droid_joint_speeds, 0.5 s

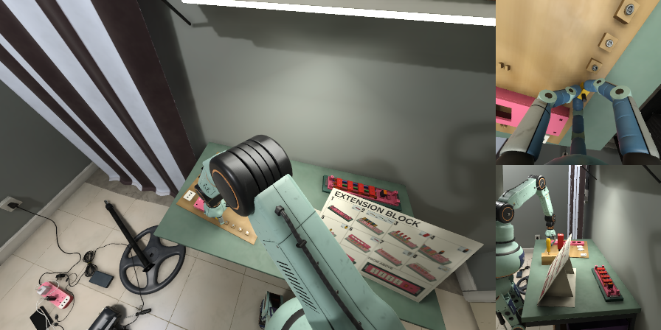R joints -56 56 94 -7 27 -103, 289 445 32, 0 1 -100, -97 26 0, 11, tips 0 -4 146, 17 9 146, -15 8 146. Torso joints 319. Base. Camera 40 231 803, 58 17 -79, 29 -96 0

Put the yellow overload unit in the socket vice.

[0.12, -0.22, 0.16, 0.02, 0.05, -0.03, 1.00, 0.000, 0.000, 0.000, 0.000, 0.000, 0.000, 0.000, 0.000, 0.000, 0.000, 0.000, 0.000, 0.000]
